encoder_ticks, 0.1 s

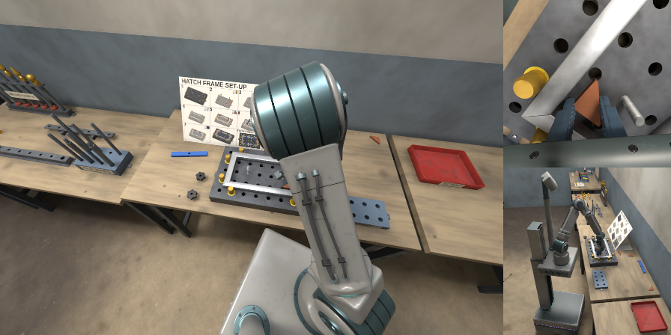R joints -68 35 -43 130 48 33 16, 384 198 65, 0 1 -100, 48 88 0, 29. Torso joints 545. Base. Head 26 56. Camera -13 182 725, 50 25 -83, 44 -90 0
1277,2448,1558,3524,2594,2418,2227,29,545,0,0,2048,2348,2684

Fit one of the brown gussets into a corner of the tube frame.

1276,2447,1558,3526,2595,2417,2226,39,545,0,0,2048,2348,2684
